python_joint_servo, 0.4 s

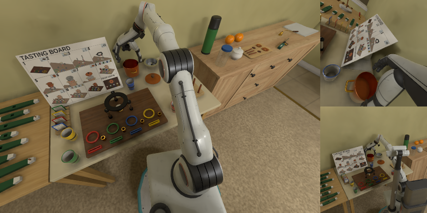R joints -7 48 45 10 90 -103, 771 222 113, 1 1 -100, 23 97 2, 122, tips 21 -5 176, 33 138 178, 9 138 178, -14 57 94, -30 56 85. Torso joints 358. Base. Camera 14 145 614, 57 -10 -82, -17 -99 0
arm.servo_j([-0.119, 0.841, 0.779, 0.178, 1.565, -1.791])
arm.gripper.move(0.122)
arm.move_thumb(0.021, -0.005, 0.176)
arm.move_index(0.033, 0.138, 0.178)
arm.move_middle(0.009, 0.138, 0.178)
arm.move_ring(-0.014, 0.057, 0.094)
arm.move_little(-0.030, 0.056, 0.085)
torso.move(0.358)
base.move(0.000, 0.000, 0.000)

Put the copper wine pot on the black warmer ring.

arm.servo_j([-0.124, 0.832, 0.812, 0.183, 1.536, -1.789])
arm.move_little(-0.029, 0.056, 0.084)
